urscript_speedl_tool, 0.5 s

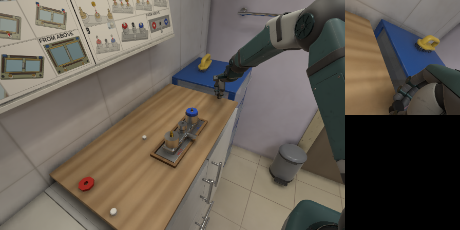R 224 459 767, 0 100 2, -8 -2 100, 16, tips 15 30 124, 24 61 125, 7 62 125. Base. Camera 553, -1 61 80, 100 2 0

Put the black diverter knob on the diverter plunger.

speedl(in_tool([0.130, -0.154, -0.082, -0.01, 0.00, -0.22]), a=5)
rq_move(251)
set_thumb([0.000, 0.008, -0.002])
set_index([-0.002, -0.003, 0.000])
set_middle([-0.001, -0.005, -0.002])
set_base([0.000, 0.000, 0.000])
